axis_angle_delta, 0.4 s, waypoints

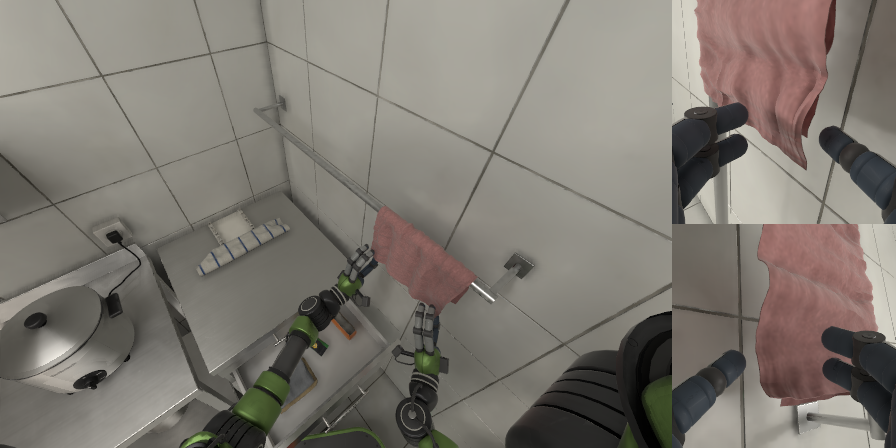R 362 -277 567, 79 -21 57, -35 61 71, 50, tips 0 -34 146, 12 33 147, -12 33 147. L 537 -175 581, 33 -58 74, 36 -65 -67, 47, tips 0 32 145, 12 -32 146, -12 -32 147. Base. Head -8 48. Camera 110 -12 1195, 66 -9 -74, -14 -99 0

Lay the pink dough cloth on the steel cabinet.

right position: 0.0 0.0 0.0; gripper: 4.0; thumb: 0.0 0.5 0.0; index: 0.0 -0.4 0.0; middle: 0.0 -0.5 0.0
left position: 0.1 0.0 0.0; gripper: 3.7; thumb: 0.0 -0.4 0.0; index: 0.0 0.5 0.0; middle: 0.0 0.4 0.0
head: -0.1 0.0
